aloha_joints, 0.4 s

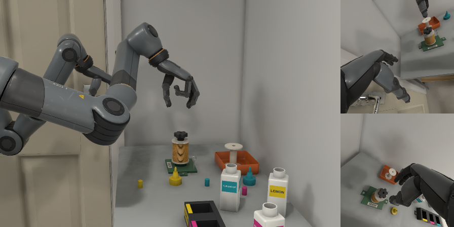R joints 58 25 -38 93 20 -112 76, 650 -103 1062, -1 0 -100, 84 -54 -1, 45, tips 16 16 124, 26 77 125, 6 77 124, -13 40 66. L joints 22 -3 -21 128 -12 -115 20, 493 113 1034, 0 0 -100, -100 0 0, 96, tips 17 13 122, 29 -106 123, 6 -107 125, -18 -107 121. Torso joints 657. Base. Camera 48 -1073 1300, 49 84 -23, 86 -51 0
[0.382, -0.054, -0.364, 2.243, -0.215, -2.008, 0.350, 1.00, 0.017, 0.013, 0.122, 0.029, -0.106, 0.123, 0.006, -0.107, 0.125, -0.018, -0.107, 0.121, 1.005, 0.436, -0.662, 1.623, 0.355, -1.960, 1.326, 0.47, 0.016, 0.016, 0.124, 0.026, 0.077, 0.125, 0.006, 0.077, 0.124, -0.013, 0.040, 0.066, 0.657, 0.000, 0.000, 0.000]

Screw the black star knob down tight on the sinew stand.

done
